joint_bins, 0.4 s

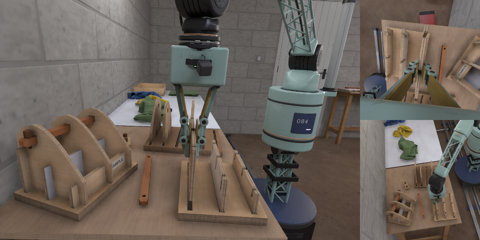R joints 43 57 66 -2 59 -38, 740 -675 122, -4 0 -100, -6 -100 0, 8. Torso joints 157. Camera 1235 -729 338, -96 4 -28, 3 100 4

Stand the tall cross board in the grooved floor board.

128 129 128 128 126 128 0 128
